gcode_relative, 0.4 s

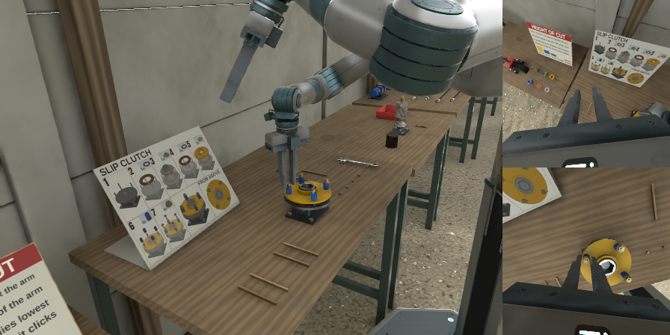R 559 -40 121, 0 -1 -100, -84 -54 1, 22. L 674 265 466, 48 1 -88, 2 -100 0, 28. Base. Camera 544 1033 628, 11 -91 -39, -99 -10 -5

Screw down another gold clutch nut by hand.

T1 G91 G1 X-0.1 Y-0.1 Z-0.5 A0.0 B0.0 C46.2 S22.4
